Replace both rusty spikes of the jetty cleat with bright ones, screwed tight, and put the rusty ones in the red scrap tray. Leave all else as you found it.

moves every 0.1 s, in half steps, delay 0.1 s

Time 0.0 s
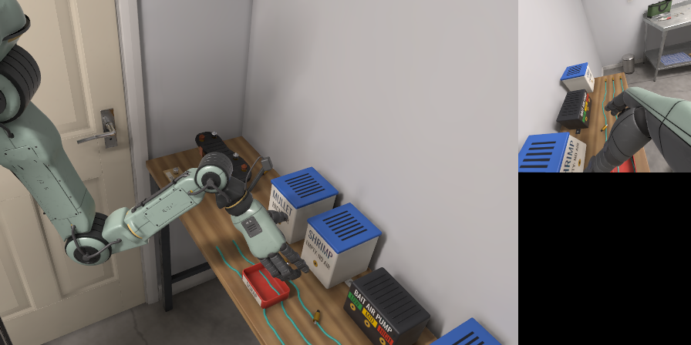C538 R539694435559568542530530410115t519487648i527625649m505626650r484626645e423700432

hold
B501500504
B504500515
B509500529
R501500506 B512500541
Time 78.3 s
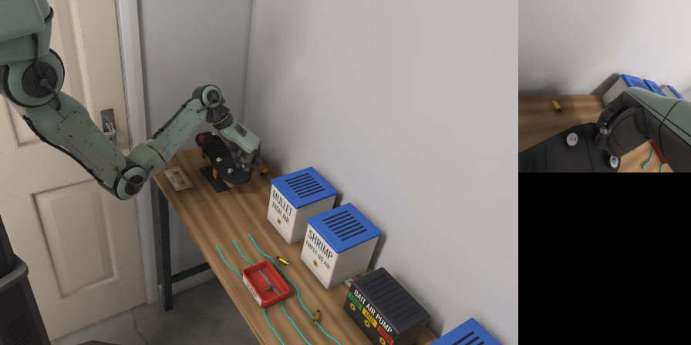C538 R509722543500600501595500468009t520542648i531569650m508571649r486551568e430691482

R501498498498542499500
R498498499499524502500
hold
hold
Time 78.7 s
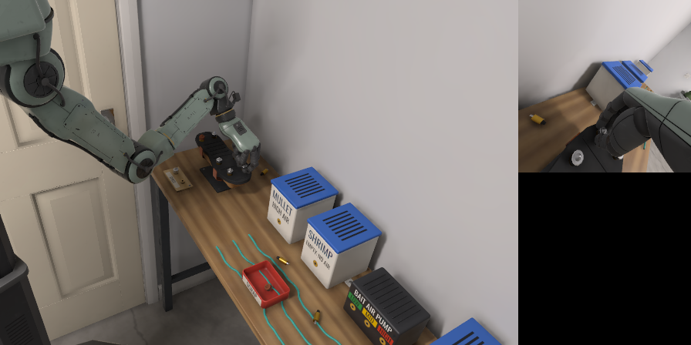C538 R509722543500600500578500437009t520541649i531569650m508570649r486551568e435685491

Rt501509497i499495498m500497499
R500498497500496500500t500503499i500498499m500499499
R500498497500492500500t500499500i500501500m500501500
R500500497500486500500
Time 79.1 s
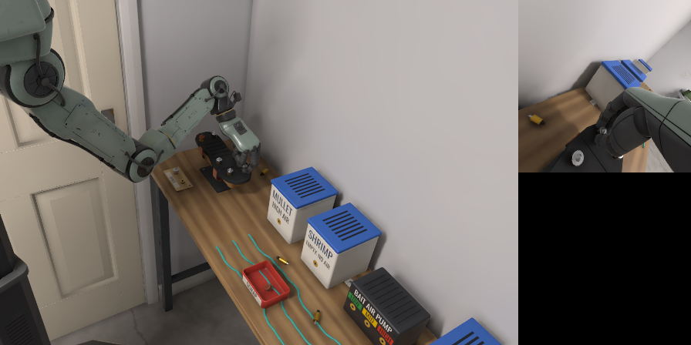C538 R509722543500600500578500437010t520541649i531570650m508571649r486551568e435685491

R500500500502472501500m500501500
R498500499502458501500t500499500i500501500m500502500
R498500499501442498500t500497500i500503500m500504500
R498500499501428498500t499495499i499506499m500505500r500499503
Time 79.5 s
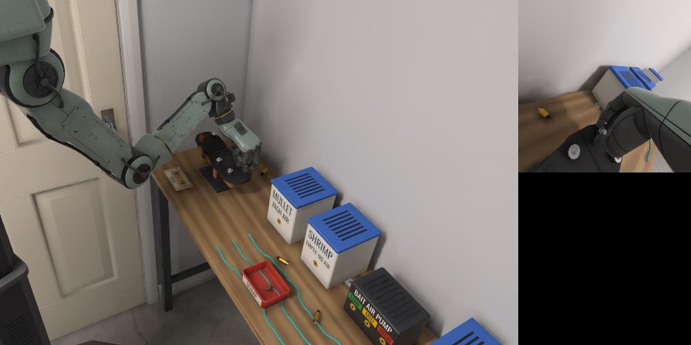C538 R509722543499600500589500454013t521539649i531572650m508572649r486551568e432689486

R500500497500422500500t499496500i499505500r500498507
R501500498502424501500t499498500r500497508
R501500498503426500500r500498508
R501500498503428500500i500499500m500500501r500499505
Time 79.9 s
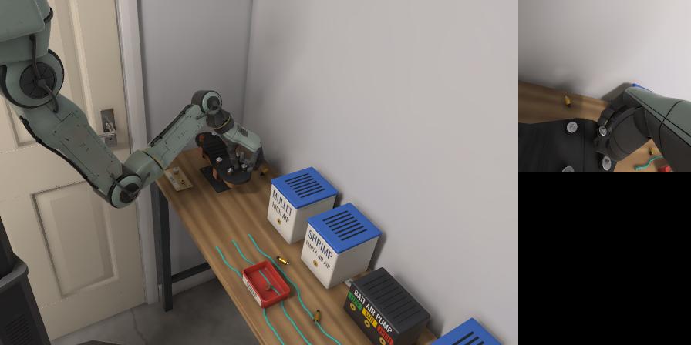C538 R509722542499600499600501509023t520535649i531577650m508577649r486549574e428695474

R500500500502430501500i500499500r500500504
R500500500502430501500
R503498500503430500500
R503498500503432500500
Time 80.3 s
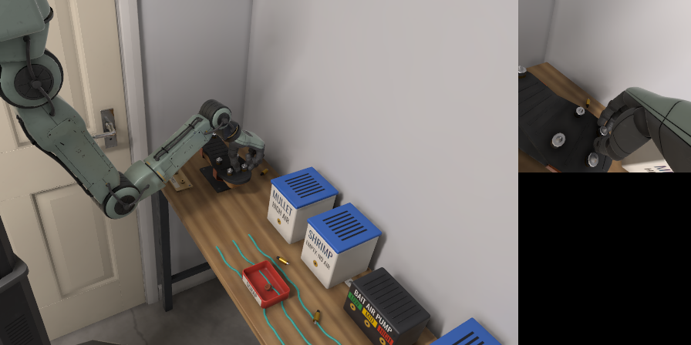C538 R509722542500600499580501560023t520535649i531577650m508577650r486548579e429697468

R503500500502430501500
R500500500502428501500
R502498501502428501500
R503500500500426503500
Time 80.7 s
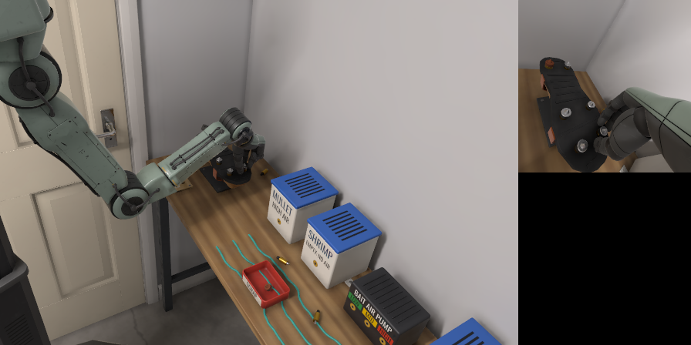C538 R510722542500600500537500593023t520535649i531577650m508577650r486548580e436694467

R503500500500422503500
R503500500500420500500
R502498501500418500500
R500498500500418503500
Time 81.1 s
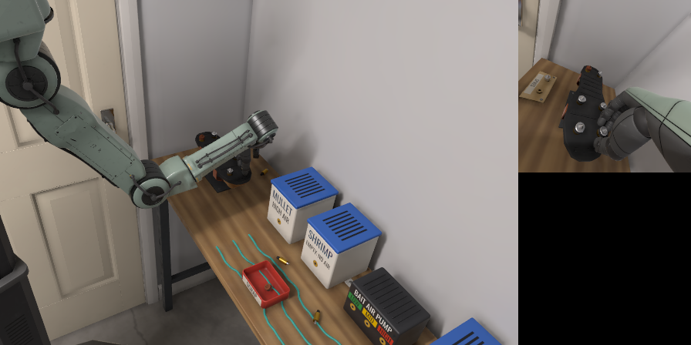C538 R510723542501600500479500598023t520535649i531577650m508577650r486548580e449687471

R500498500500420503500
R502498501499422502500
R502498501499434502500
R499498502500454500500
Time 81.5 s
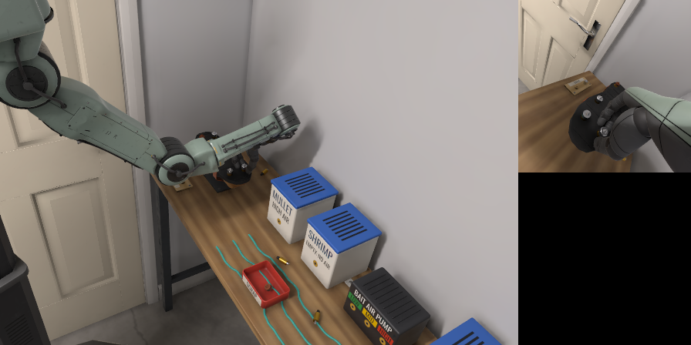C538 R510723542500600500426500567022t520535649i531577650m508577650r486548580e463673481

R499498502500472500500
R500498500500486500500
R500498500498494499500
hold
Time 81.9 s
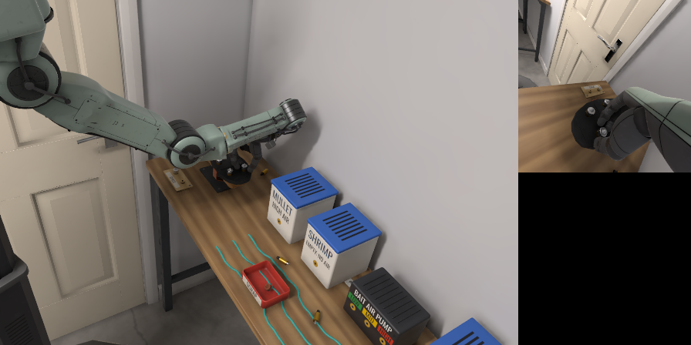C538 R510722543500600501411499546022t520535649i531577650m508577650r486548580e468666486

R500500500
hold
Rt500501500i500499500m500499500
Rt500504500i500495500m500495500
Rt500505500m500494500
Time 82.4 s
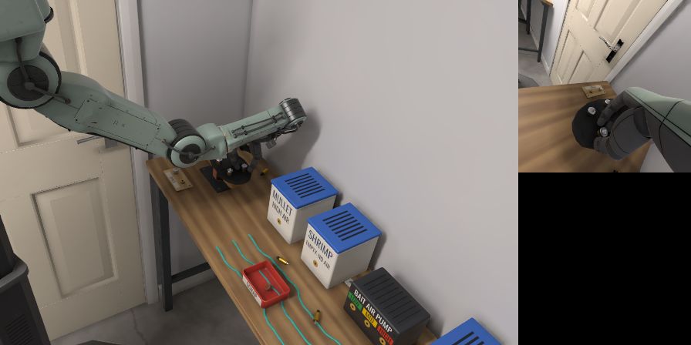C538 R510722542500600500411500545021t520536649i531576650m508576650r486548580e468666486

Rt500505500i500494500m500494500
Rt500504500i500494500m500499499
R500500500500502500500t499500500i500494500
Rt500502499i500499499m500497499
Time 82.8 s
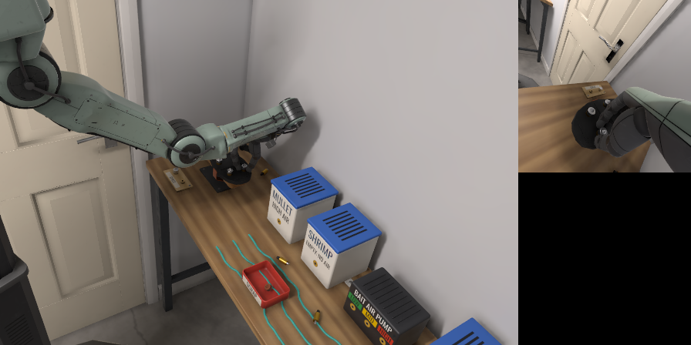C538 R510722543500600500411500546012t520540649i531570651m508572650r486548580e468666486

R500502500500502500500t500507497i499498498m499494498r500500498
R502502501500504500500t501511497i499497498m499493498r500500496
R500500500500516500500
R500498500500530500500i499496499r500500496
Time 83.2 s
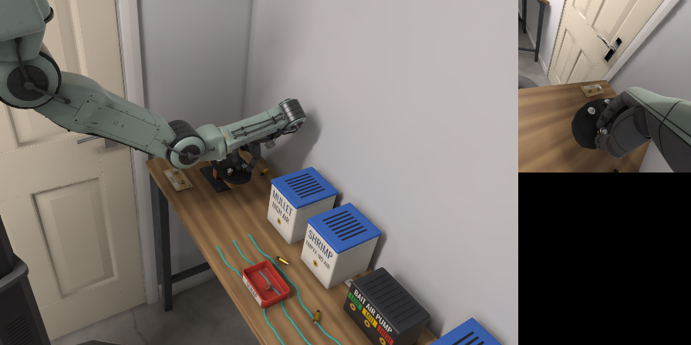C538 R510722543500600500413500549010t520541648i531570650m508571650r486548577e468666486

R500500500500548500500i499495498r500500497
R500500500500566500500m500494498r500500497
R498500499501576498500t501511497i499494498r500501497
R498500499501578498500t501512496i499493498m500493497r500501497
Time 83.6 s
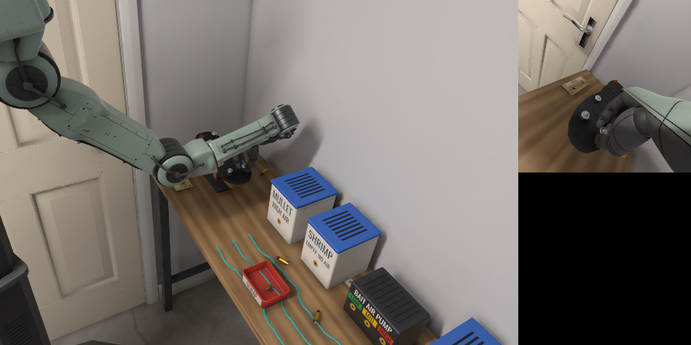C538 R510722542500600499441501581009t520542648i531570650m508571650r486548573e461676479

R500500500502576501500t501513496r500501497
R500500500502576501500r500501497
R498500499500576500500r500501497
R498500499498578499500r500501498
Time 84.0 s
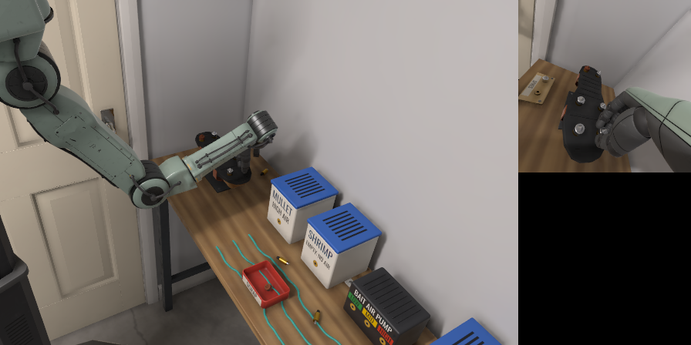C538 R510722542499600500497500600009t520542648i531569650m508571650r486550569e447688470

R499500502498576499500
R500500500501572498500r500502499
R500500500501568498500
R500500500500568500500
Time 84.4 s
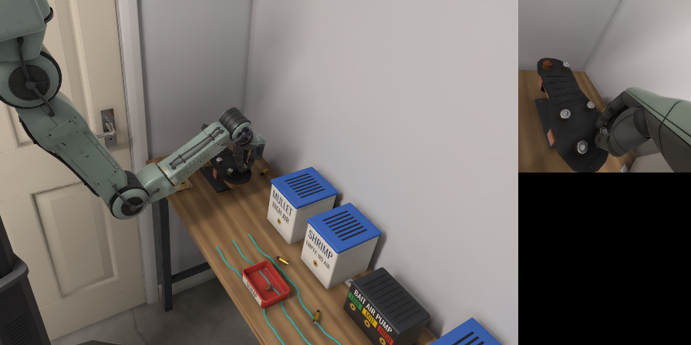C538 R510722542500600500552500586009t520542648i531569650m508571650r486551567e435695467

R500500500500568500500
R500500500498566499500
R500500500498566499500
R500500500500568500500
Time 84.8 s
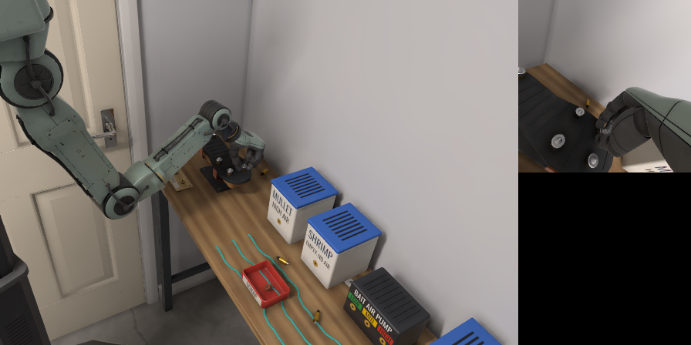C538 R509722543500600500587500549009t520542648i531569650m508570650r486552567e428697468

R500500500500570500500
R500500500497572500500
R500500500497576500500
R500500500500578500500
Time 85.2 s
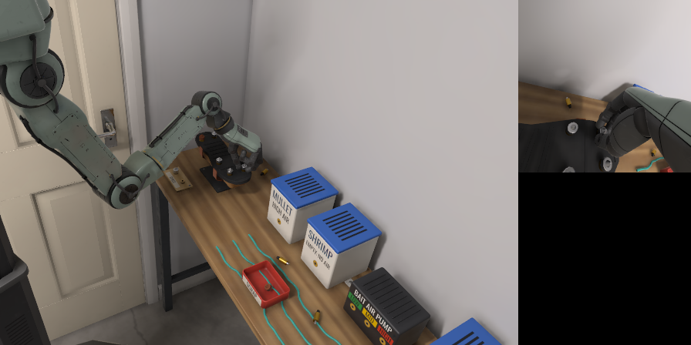C538 R509722543500600500600500495009t520542648i531569650m508570650r486552567e428695475

R500500500500576500500
R500500500499564502500
R501500498499548502500
R501498498497528500500
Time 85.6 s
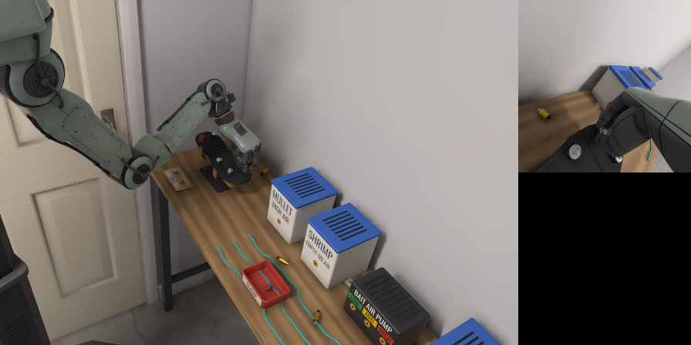C538 R509723543500600501584500445009t520542648i531569650m508570650r486552567e433688487

R500498497498510499500
R500500497500502500500
hold
Rt500511497i498494498m500495498
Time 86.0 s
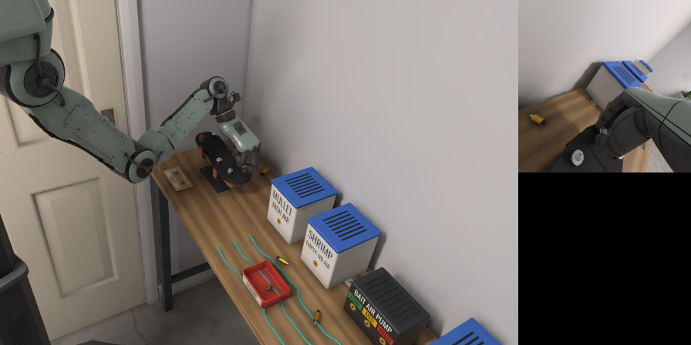C538 R509722543500600500578500438009t520542648i531569650m508570650r486552567e434686490

Rt500505498i499497499m500498499
Rt500499500i500501500m500501500
R498500499500494500500
R498500499500488500500i500501500m500501500
R498500499502476501500t500499500i500501500m500501500
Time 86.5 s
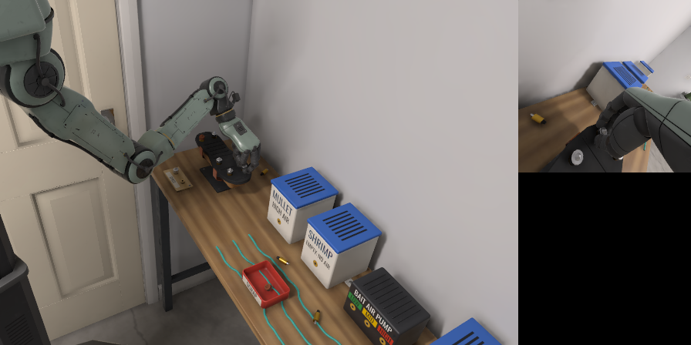C538 R509722543500600500580500440012t520540649i532571650m508571650r486552567e434686490

R501500498502464501500t500498500i500502500m500502500
R501500498500448500500t500495500i500506500m500506500r500499502
R498500499500430500500t499495500i499506500m500505500r500498506
R498500499501424498500t499497500i499504500
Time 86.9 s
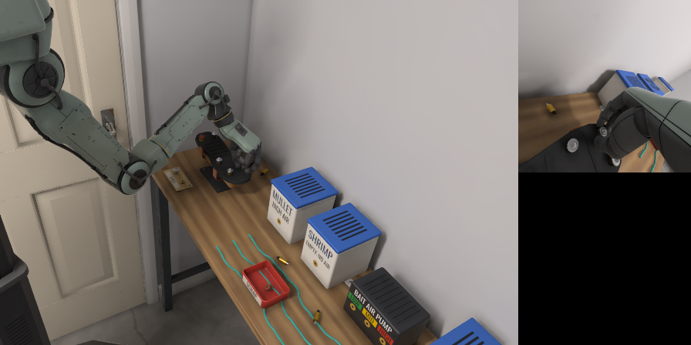C538 R509723543499600499595500469019t520537649i532574650m508575650r486552568e431690484

R500498497503424500500t499500500r500499506
R501498498502426501500r500499506
R502500501501430498500r500499506
R500500500503430500500r500499504
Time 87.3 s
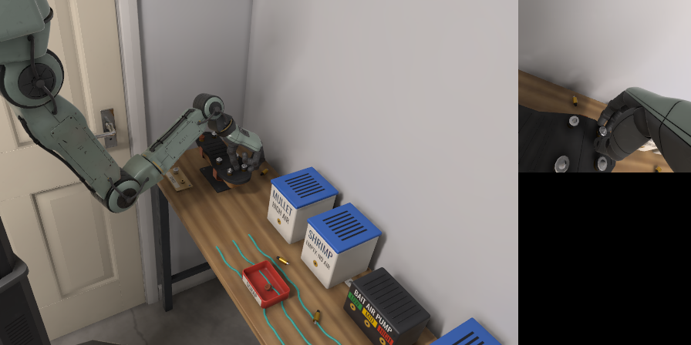C538 R509722543499600499596501527023t519535649i531577650m508577650r486550576e427696472

R501500498502430501500r500499502
R501500498502432501500
R501498498502434501500
R503498500503432500500
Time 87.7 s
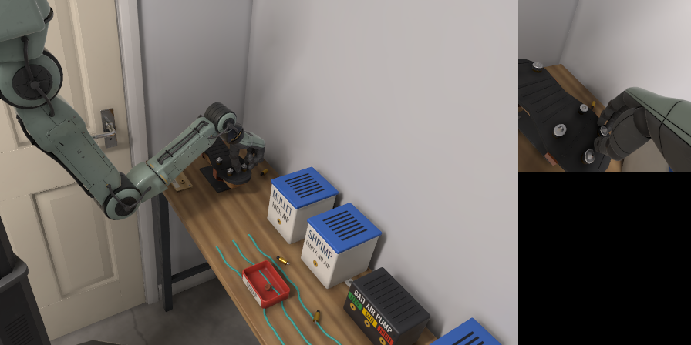C538 R509723542500600499569501572022t519536649i531577650m508577650r486548579e429697467

R503500500502430501500
R503500500502428501500
R503500500502426501500
R503500500499422502500
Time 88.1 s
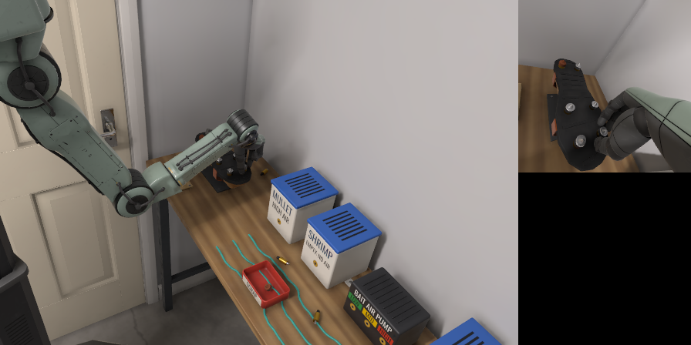C538 R510723542501600500521500598022t519536649i531577650m508577650r486548579e438694467

R502498501499420502500
R502498501500420503500
R500500500500418503500
R500498500499418502500
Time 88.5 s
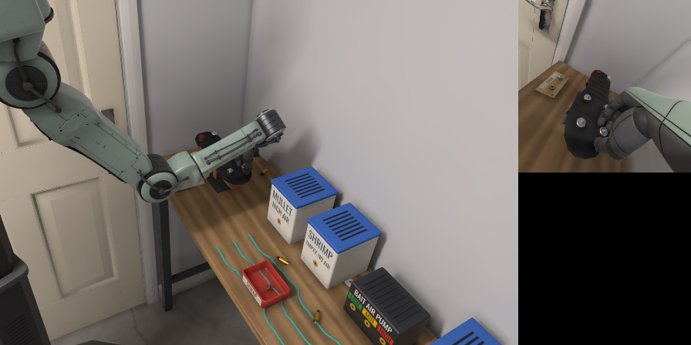C538 R510723542500600500461500592022t519536649i531577650m508577650r486548579e452685473

R502498501500420500500
R502498501500432500500
R499498502499452502500
R500498500499470502500
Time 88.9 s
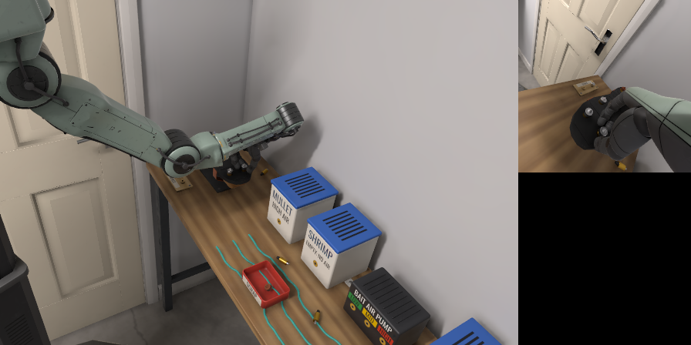C538 R510723543500600501418500557022t519536649i531577650m508577650r486548579e465671482

R500498500500484500500
hold
R500500500498498499500
hold
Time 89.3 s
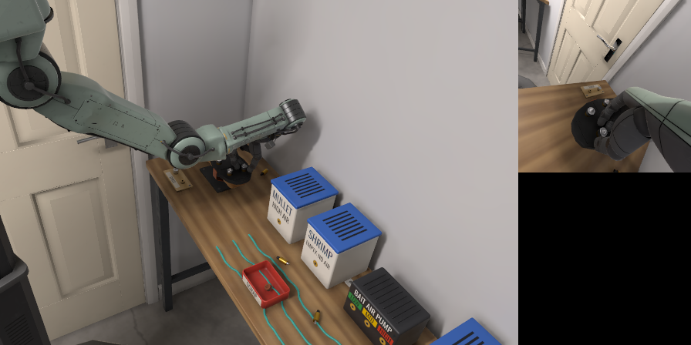C538 R510722543500600500412500548022t519536649i531577650m508577650r486548579e468667486

hold
Rm500499500
Rt500503500i500496500m500496500
Rt500504500i500495500m500495500
R501500498500502500500t500504500i500495500m500495500
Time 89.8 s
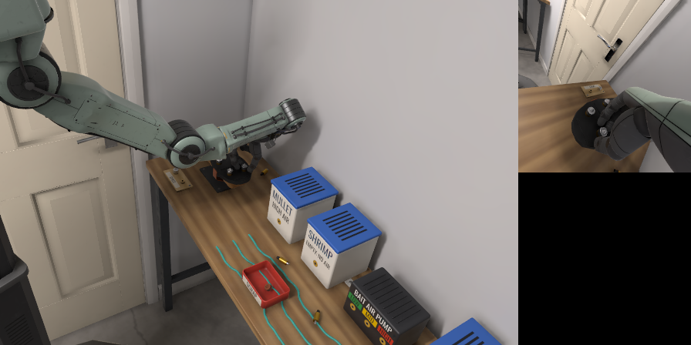C538 R510722543500600500412500547022t519536649i531577650m508577650r486548579e468666486

Rt500504500i500494500m500494500
Rt500504500i500495500m500499500
Rt500501500i500499500
R500500500500502500500t500504499i499498499m500497498
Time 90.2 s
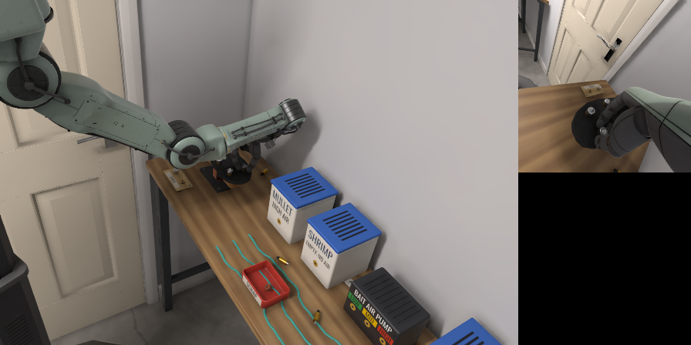C538 R510722543500600500412500548012t520540649i531571650m508572651r486548579e468667486

R500500500500508500500t501509497i499496498m500494497r500500496
R500500500500522500500i499495498
R500500500500538500500t501509497i499494498m500493498
R498500499500556500500r500500497
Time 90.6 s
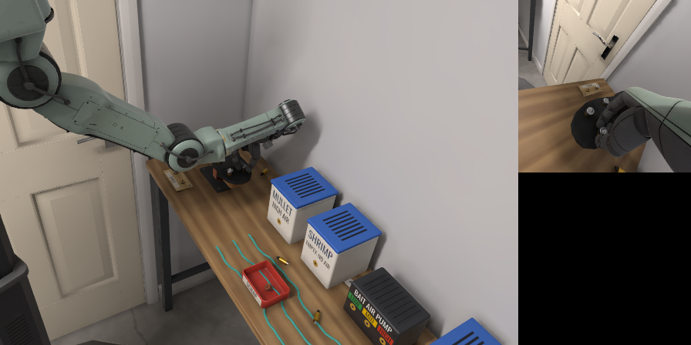C538 R510722542500600500417500555010t519541648i531570650m508572650r486548576e466669484

R500500497500570500500t501511497r500500497
R500500497501578498500t501512497i499494498m499493497r500500497
R500500497501582498500t502513496i499493498m499492497r500501497
R498500499500582500500r500501497
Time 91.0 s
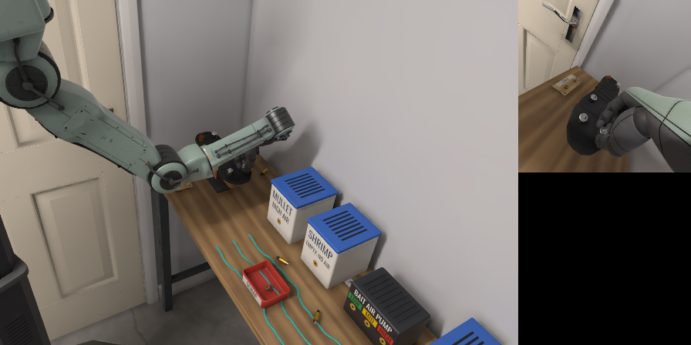C538 R510722542500600499454501589010t519542648i531570650m509571650r487548573e456682475

R500500500500582500500r500501497
R500500500501580498500r500501497
R498500499501576498500
R498500499500572500500
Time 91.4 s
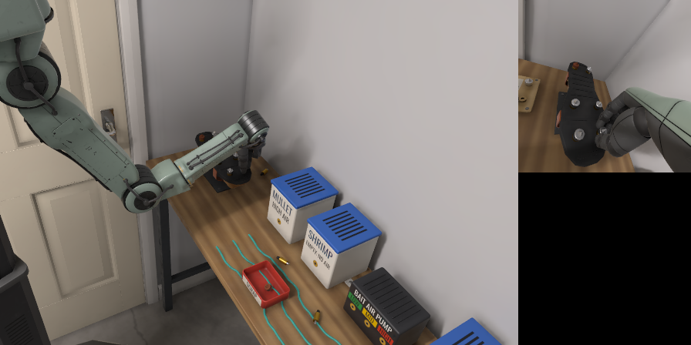C538 R510722542500600500516500599009t520542648i531570650m508570650r486550569e441692468

R500500500500570500500r500502499
R500500500498568499500
R500500500498568499500
R500500500498568499500
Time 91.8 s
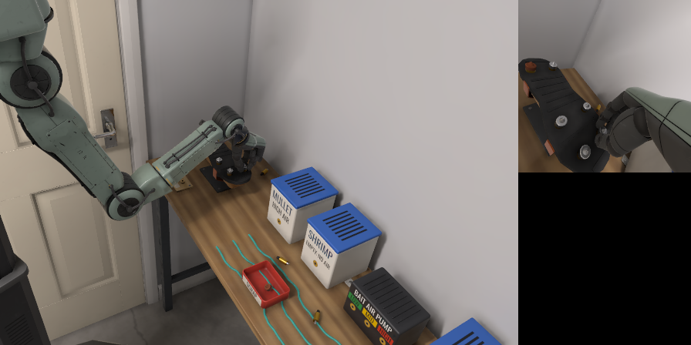C538 R510722542499600500565500576009t520542648i531570650m508570650r486552568e431696466

R500500500500568500500
R500500500500568500500
R500500500498570499500
R500500500498572499500
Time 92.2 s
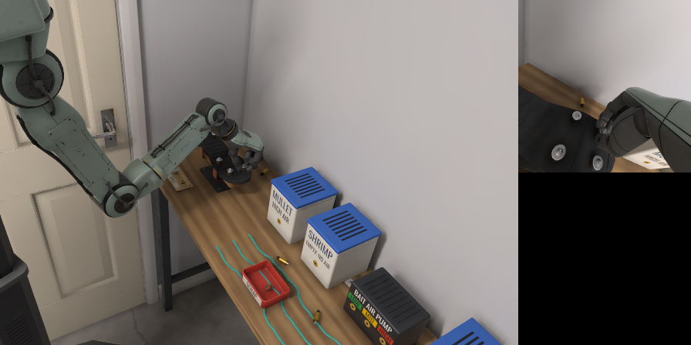C538 R509723543500600501595500533009t520542648i531570650m508570650r486552567e427696470

R500500500499576502500
R502500501499580502500
R502500501497574500500
R500500500498558499500
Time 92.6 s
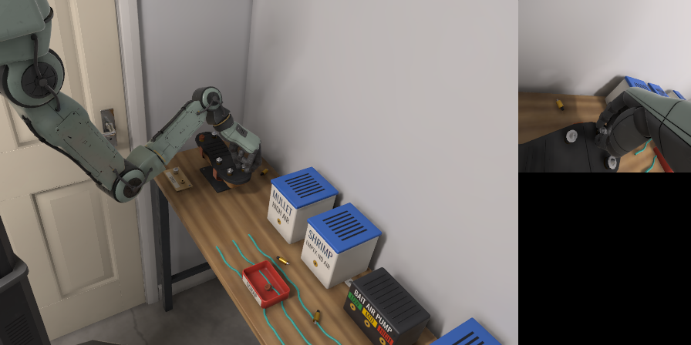C538 R509723543500600501598501482009t520542648i531570650m508570650r486552567e430692481

R501500498500538500500
R501500498499518502500
hold
hold
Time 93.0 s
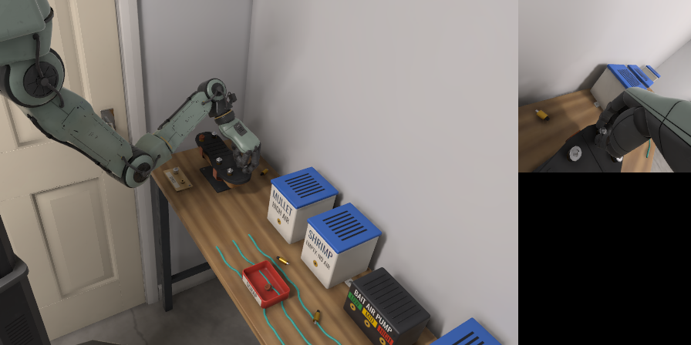C538 R510723543500600500584500446009t520541648i531569650m508569650r486552567e433687488

Rt500508498i499496499m500497499
R501500498500498500500t500501500i500499500m500499500
R501500498500492500500t500499500i500501500m500501500
R498500499500486500500
R498500499500476500500t500500499i500501500m500501500
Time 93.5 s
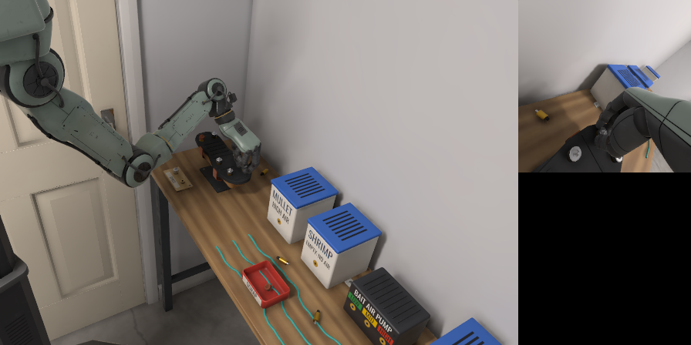C538 R510723543500600500585500447011t520539649i531570650m508570650r486552567e433688488

R500500500500462500500t500499500i500501500m500502500
R500500500502442501500t500496500i500504500m500505500
R500500497502428501500t500494500i499507499m500507499r500498505
R500500497501424498500t500496500i499506500r500499506
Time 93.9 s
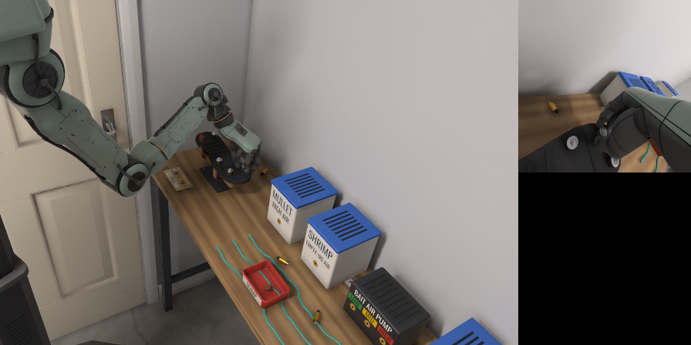C538 R510723543499600500597500475015t520538649i531572650m508572650r486552567e430692481

R501500498501426498500t500499500i500503500m500502500r500499506
R500500500502428501500r500499506
R500500500502430501500i500499500r500498505
R501500498503430500500r500498505
